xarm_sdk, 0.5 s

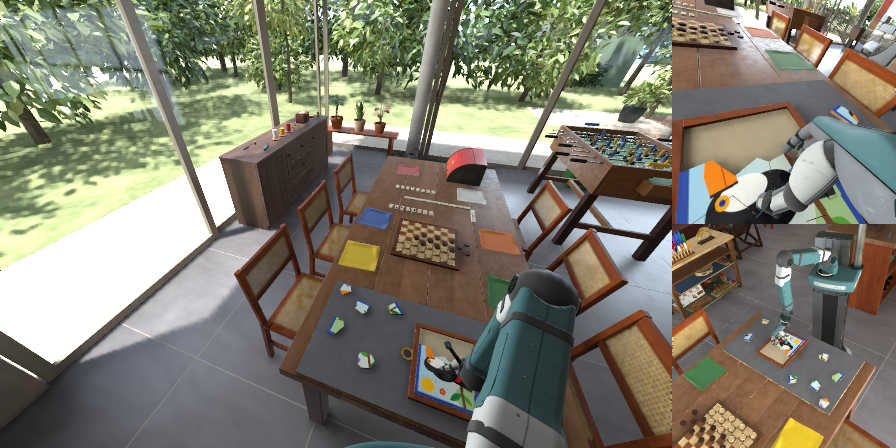R 464 -187 806, 25 34 -91, 43 -88 -20, 44, tips 15 6 124, 15 87 126, 6 43 74. Base. Camera 27 183 1744, 79 9 -61, 11 -99 0
arm.set_servo_cartesian([464.0, -187.1, 806.0, -167.3, -21.6, 21.5])
arm.set_gripper_position(392)
arm.move_thumb(15.4, 6.1, 124.5)
arm.move_index(15.4, 87.2, 125.7)
arm.move_middle(6.1, 43.5, 74.0)
base.move(0.0, 0.0, 0.0)

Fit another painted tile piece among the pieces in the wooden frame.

arm.set_servo_cartesian([473.6, -179.1, 827.7, -167.7, -20.9, 24.2])
arm.set_gripper_position(391)
arm.move_thumb(15.4, 6.3, 124.5)
arm.move_index(15.4, 86.5, 125.7)
arm.move_middle(6.1, 43.6, 73.6)
